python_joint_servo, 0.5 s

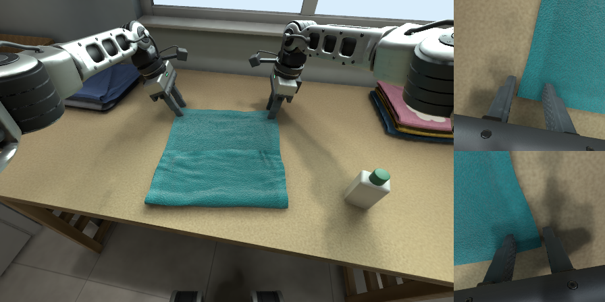R joints 89 12 -110 40 -67 73 -63, 605 -131 16, 0 15 -99, 100 -5 -1, 35. L joints 83 13 -94 28 -66 77 -82, 616 140 17, -2 -37 -93, -100 5 1, 34. Torso joints 342. Base. Head 0 50. Camera 116 0 410, 64 0 -77, 0 -100 0
right.servo_j([1.555, 0.216, -1.919, 0.702, -1.170, 1.272, -1.096])
right.gripper.move(0.035)
left.servo_j([1.441, 0.230, -1.645, 0.487, -1.155, 1.352, -1.433])
left.gripper.move(0.034)
torso.move(0.342)
base.move(0.000, 0.000, 0.000)
head.move(0.001, 0.873)

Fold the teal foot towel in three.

right.servo_j([1.547, 0.208, -1.916, 0.682, -1.160, 1.300, -1.112])
right.gripper.move(0.024)
left.servo_j([1.436, 0.222, -1.644, 0.467, -1.148, 1.378, -1.434])
left.gripper.move(0.023)
